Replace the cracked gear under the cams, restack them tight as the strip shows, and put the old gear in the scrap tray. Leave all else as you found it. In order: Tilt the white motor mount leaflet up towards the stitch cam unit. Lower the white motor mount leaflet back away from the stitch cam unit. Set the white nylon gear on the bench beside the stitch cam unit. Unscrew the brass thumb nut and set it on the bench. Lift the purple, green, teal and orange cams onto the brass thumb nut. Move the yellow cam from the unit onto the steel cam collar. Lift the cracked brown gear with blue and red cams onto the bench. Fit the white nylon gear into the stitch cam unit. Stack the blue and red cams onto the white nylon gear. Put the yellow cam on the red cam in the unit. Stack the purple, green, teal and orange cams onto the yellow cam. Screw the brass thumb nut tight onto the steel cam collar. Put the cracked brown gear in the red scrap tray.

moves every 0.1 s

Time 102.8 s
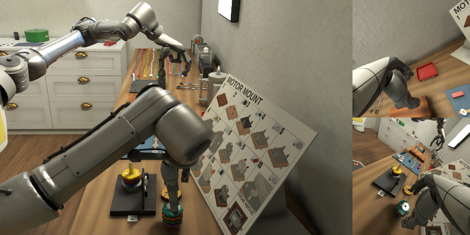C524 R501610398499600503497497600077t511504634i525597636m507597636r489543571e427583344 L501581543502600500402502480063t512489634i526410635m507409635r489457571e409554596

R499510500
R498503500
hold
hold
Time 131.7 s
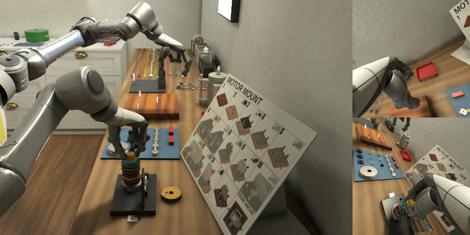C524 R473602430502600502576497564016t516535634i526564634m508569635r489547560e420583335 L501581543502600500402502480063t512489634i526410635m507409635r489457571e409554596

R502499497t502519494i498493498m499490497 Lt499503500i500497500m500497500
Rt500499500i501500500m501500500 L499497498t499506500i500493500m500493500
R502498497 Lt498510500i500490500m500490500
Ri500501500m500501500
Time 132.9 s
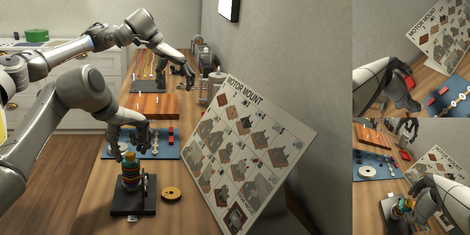C524 R474600429502600502577497564050t513518634i526584635m507585635r489544569e420582335 L501585510502600500401502516083t511499634i526399635m507399635r489457571e423558587

R500477497m499499500r500499503 L498507433500521500500e534508471
R502469492 L498507434499521500500e532507469
R505469481 L498506434499521499500
R510475468 L498507434499521499500
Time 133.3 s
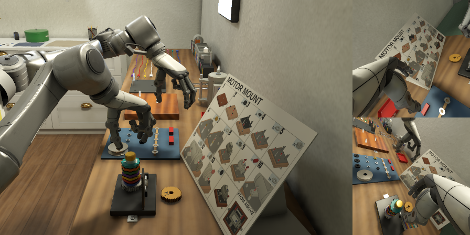C524 R476589424502600502577497564050t513517633i525584635m507584635r489544571e420575334 L500588482502600499411502545083t511499634i526399635m507399635r489457571e437561574

R514481458 L498506433499521500500
R516484453 L498507433499521500500
R517485452 L498507434499521500500
R517485452 L499507435499521500500e524506450
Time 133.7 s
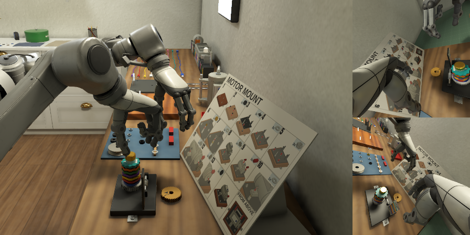C524 R483582404502600502577497564050t513517633i525584635m507584635r489544571e412572327 L500591453501600499429502571083t511499634i526399635m507399635r489457571e450565555

R516486455 L499508437499520499500e520505451
R515486458 L499511439499519499500
R512489466 L499520449499517500500
R508491476 L499532463499513500500
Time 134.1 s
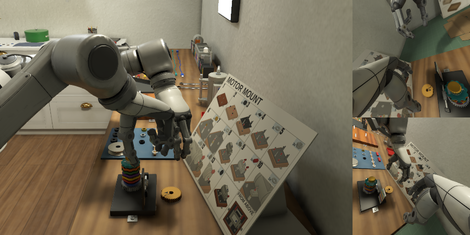C524 R489577387502600503577497564050t513517633i525584635m507584635r489544571e408569323 L499598429500600499451501587083t511499634i526399635m507399635r489457571e457568535

R504495487 L499541479499507499500
R501497496 L500544491499503499500
L500539499
L499529502
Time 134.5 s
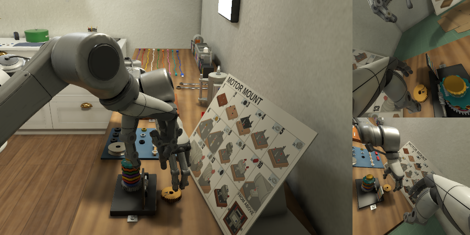C524 R490576384502600502577497564050t513517633i525584635m507584635r489544571e407569323 L499616425501600498455502589083t511499634i526399635m507399635r489457571e458579530

L499517502
L499507501
hold
hold
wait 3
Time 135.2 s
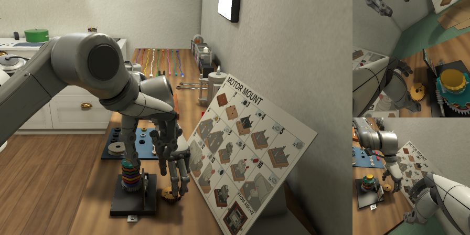C524 R490576384502600502577497564050t513517633i525584635m507584635r489544571e407569323 L499619425501600498455502589083t511499634i526399635m507399635r489457571e458582531

R499499503 L500498502
L500498503
R499498503
R499498502
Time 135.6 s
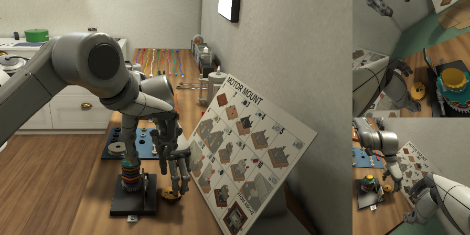C524 R490576385502600502577497564050t513517633i525584635m507584635r489544571e407569323 L500619425501600498455502589083t511499634i526399635m507399635r489457571e458582531

hold
Lt500499500i500502500m500501500
L498505501t501496500i500505500m500504500
R499499501 L498512501t501493500i500508500m500508500
L498516501t502490500i500506500m500510500
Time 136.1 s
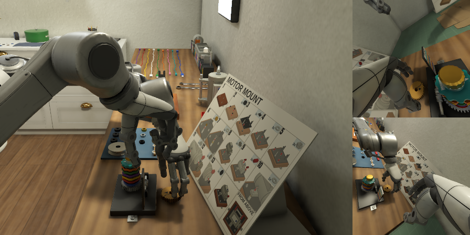C524 R490576385502600502577497564050t513517633i525584635m507584635r489544571e408569323 L499621425501600498455502589075t511495634i526404635m507403635r489457571e457584531

L498516502t501495500i500506500m500505500
L498513502t501496500i500504500m500504500e499507501
L499508501t500498500e500502499
Lt500501500i500501500m500501500
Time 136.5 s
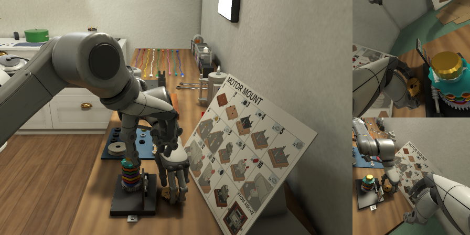C524 R490576385502600502577497564050t513517633i525584635m507584635r489544571e408569323 L499627425501600498455502589062t512489634i526410635m507410636r489457571e457586532

L499500501t500499500i500501500m500501500
hold
hold
L500500501i500501500m500501500
Lt501496500i500505500m500505500
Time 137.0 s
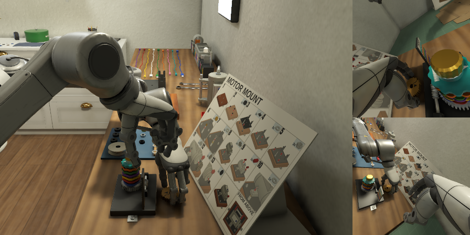C524 R490576385502600502577497564050t513517633i525584635m507584635r489544571e408569323 L499628425501600498455502589061t512488634i526411635m507411636r489457571e457586532

Lt501495500
Lt501495500i500505500m500505500
Lt501496500i500505500m500506500
L499498501t501496500
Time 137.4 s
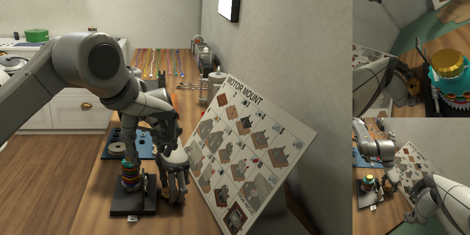C524 R490576385502600502577497564050t513517633i525584635m507584635r489544571e408569323 L499628425501600498455502589050t513484634i526418635m507416636r489457571e457586532

L499490501t500497500i500501500m500502499
L499479501t500492500i500501500m500502499r500500498
L499466501t501488498i499503499m500504498r500500497
L499458502t501489499r500500497
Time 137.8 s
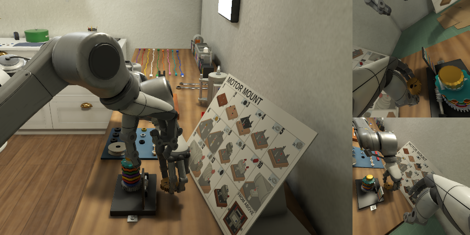C524 R490576385502600502577497564050t513517633i525584635m507584635r489544571e408569323 L499620425501600498455503589049t513482634i526418635m507416635r489456570e458582532

L500457508t501488498i499506499m499508498r500500497
L501462518t500489499r500500497
L504474534t500489499r500500497
L506486550500501500500t500488499m500507499r500500497
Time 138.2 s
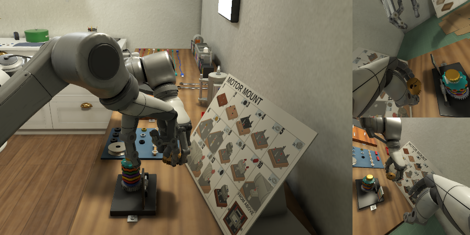C524 R490576385502600502577497564050t513517633i525584635m507584635r489544571e408569323 L501604435502600498455503589048t513482634i525419635m506417635r489456565e457574537

L508495562t500488498r500499497e485496546
L509498568500501501500t500487498r500499497e481498549
L509499569500501501500t500488498r500499497
L509499569t500488499r500499498
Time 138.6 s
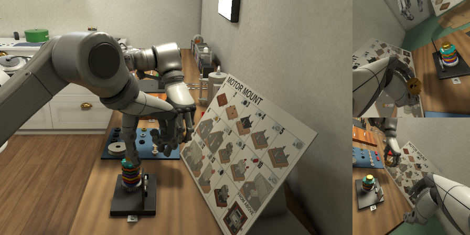C524 R490576385502600502577497564050t513517633i525584635m507584635r489544571e408569323 L505603464501600497457503590048t513482634i525418635m506417635r489455562e449573558

L509500570501501500500t500488498
L509500570t500488498r500498499
L508500569500501501500t500488498e476496532
L509500569500501501500t500488499
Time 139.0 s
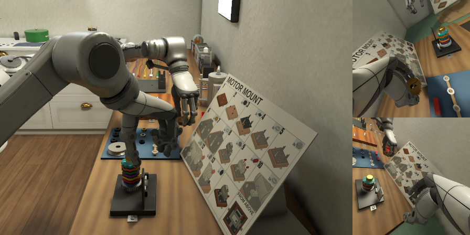C524 R490576385502600502577497564050t513517633i525584635m507584635r489544571e408569323 L508604490501600497458503590048t513482634i525418635m506417635r489453560e438572575

L509499569501502500500t500488499
L509499569t499488499
L509499568t499488498
L510500566501501500500t499488498
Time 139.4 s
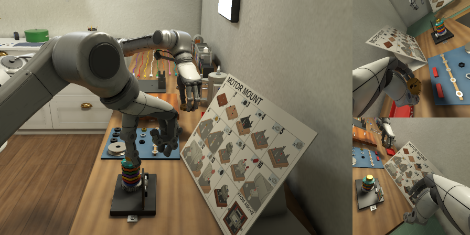C524 R490576385502600502577497564050t513517633i525584635m507584635r489544571e408569323 L513604523501600497459503591048t513482634i525418635m506417635r489453560e429572585

L518499557t499488498e500500499
L528499544t499488498e517498485
L542500526501501501500t499488498
L550504512501501500500t499488498
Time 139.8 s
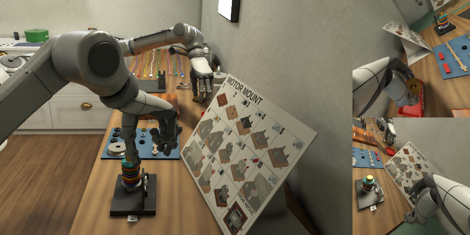C524 R490576386502600502577497564050t513517633i525584635m507584635r489544571e408568323 L528604540501600496461504592048t513482634i525418635m506417635r489453560e433571580

L544515502t499488498i500505500
L531523499t499488498
L516524499t499488498
L506520498t498488498
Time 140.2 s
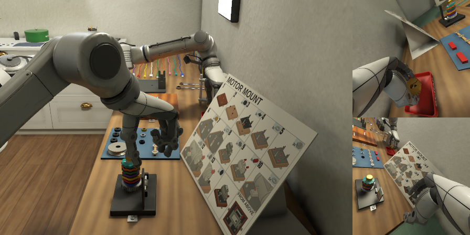C524 R490576385502600502577497564050t513517633i525584635m507584635r489544571e408568323 L539613541501600497461503592048t513482634i526418636m507417635r489453560e446573564

L501511498t498488498
Lt498488498
Lt498488498
Lt498488498
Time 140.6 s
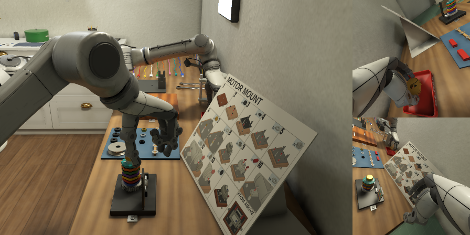C524 R490576385502600502577497564050t513517633i525584635m507584635r489544571e407568323 L540615540501600498461503592048t513482634i526418636m507417635r489453560e446575563

Lt498488498
Lt498488498
L497499499t498488498
L497499498t498488498
Lt498488498
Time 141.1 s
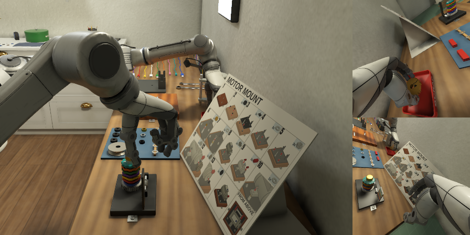C524 R490576385502600502577497564050t513517633i525584635m507584635r489544571e407568323 L540616540501600498461502592048t513482634i526418636m507417635r489453560e446575564

Lt498488498
Lt498488498
Lt498488498m501506499
L498502499500501500500t498488498
L498509500t498488498
L498516500t498488498
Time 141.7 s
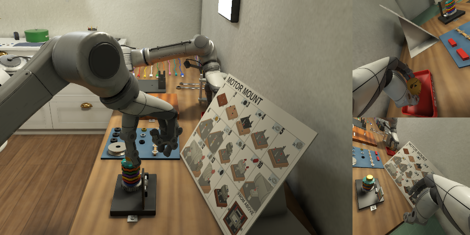C524 R490576385502600502577497564050t513517633i525584635m507584635r489544571e407568323 L539617540501600498462502592048t513482634i526418636m508417636r489453560e446576563

L498521500t498488498
L498521500t498488498
L498516500t498488498
L498509499t498488498
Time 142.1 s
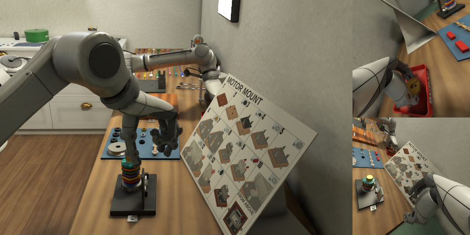C524 R490576385502600502577497564050t513517633i525584635m507584635r489544571e407568323 L539626540501600498462502592048t513482634i526418636m508417636r489453560e445581564

Lt498488498
Lt498488498
Lt498488498
Lt498488498
L498499500t499494499i500503499m500504499
Lt500499500i500501500m500501500
L498498500t500501500i500499500m500499500
hold
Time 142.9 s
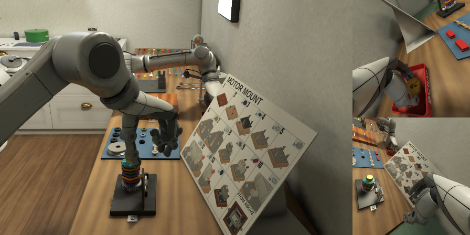C524 R490576385502600502577497564050t513517633i525584635m507584635r489544571e407568323 L539627540501600498462502592051t513484634i526418636m508416636r489453560e445581564

Lt500501500i500499500m500499500
Li500498500m500499500
Lt499504500i500495500m500495500
Li500494500r500502505
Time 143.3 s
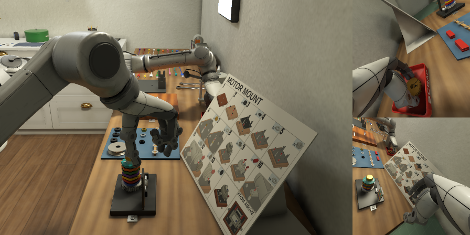C524 R490576385502600502577497564050t513517633i525584635m507584635r489544571e407568323 L539627540501600498462502592056t513486634i526414636m508413636r489453560e445581564

Lt500502500m499497500
Lr500501506
L498495499i499500500r500501506
L498487499r500501505e505490495
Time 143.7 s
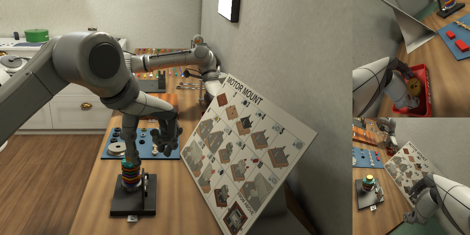C524 R490576385502600502577497564050t513517633i525584635m507584635r489544571e407568323 L539626540501600498462502592060t512487634i526411636m507411636r489456568e445581564

L498478500r500501504
L498471500
L498464499
L497457499
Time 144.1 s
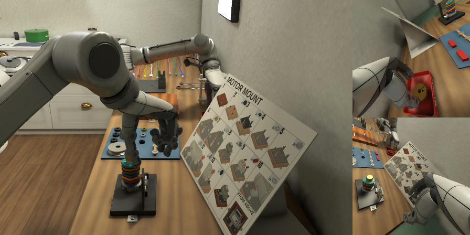C524 R490576385502600502577497564050t513517633i525584635m507584635r489544571e408569323 L539613540501600498462503592060t512487634i525411636m507411636r489456571e446575564

L493452499
L486451499
L478454499e489481515
L470459499e482484524
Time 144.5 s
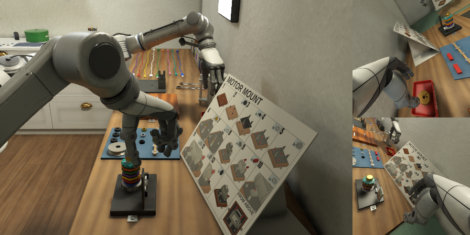C524 R490576385502600502577497564050t513517633i525584635m507584635r489544571e408569323 L534595540501600498462502592060t512487634i525411636m507411636r489456571e443566567

L469466499
L476476499
L485485499
L493493499
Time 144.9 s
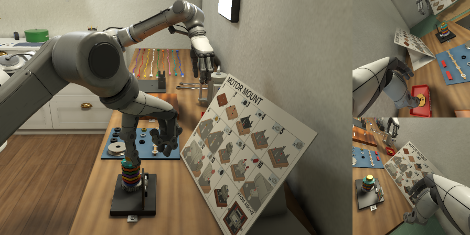C524 R490576385502600502577497564050t513517633i525584635m507584635r489544571e408569323 L525584540502600498462502592060t512487634i525411636m507411636r489456571e436562576

hold
hold
hold
hold
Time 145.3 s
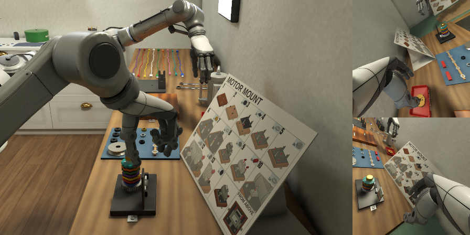C524 R490576385502600502577497564050t513517633i525584635m507584635r489544571e408569323 L524584540501600498462502592060t512487634i525411636m507411636r489456571e435562576

hold
hold
hold
hold
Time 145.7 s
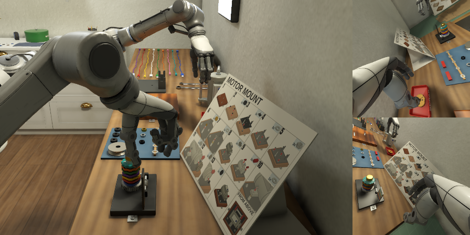C524 R490576385502600502577497564050t513517633i525584635m507584635r489544571e408569323 L524584540501600498462502592060t512487634i525411636m507411636r489456571e435562576

done
